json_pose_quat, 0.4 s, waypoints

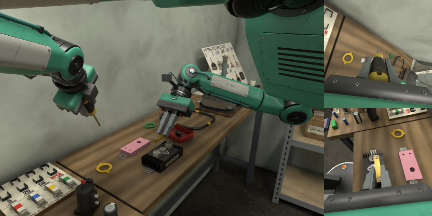R 437 121 84, -25 67 -70, 94 35 0, 13. L 490 331 196, 59 -37 -72, 39 -66 65, 31. Camera -116 492 414, 78 -51 -35, -55 -83 0
{"right": {"position": [0.437, 0.121, 0.084], "rotation": [0.318, -0.525, -0.759, -0.219], "gripper": 0.013}, "left": {"position": [0.490, 0.331, 0.196], "rotation": [0.288, 0.879, 0.298, 0.237], "gripper": 0.031}}

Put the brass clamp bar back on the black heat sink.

{"right": {"position": [0.416, 0.129, 0.066], "rotation": [0.321, -0.527, -0.756, -0.218], "gripper": 0.000}, "left": {"rotation": [0.289, 0.879, 0.298, 0.236], "gripper": 0.000}}
